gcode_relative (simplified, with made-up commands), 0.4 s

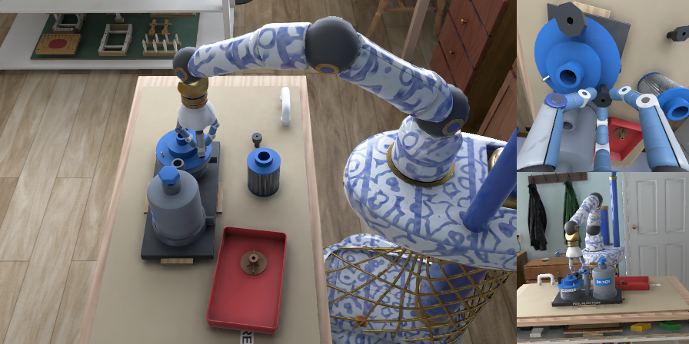R 595 57 957, 1 1 -100, -100 9 0, 22, tips 0 -19 146, 16 10 146, -17 9 146. Base. Camera 268 817 1874, 14 -60 -78, -97 -23 0

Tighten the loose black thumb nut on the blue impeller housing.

G91 G1 X0.2 Y0.7 Z1.0 A0.3 B0.1 C-9.2 S6.9
M100 (index) 1.0 -0.9 0.5
M100 (middle) 1.0 0.6 -0.4
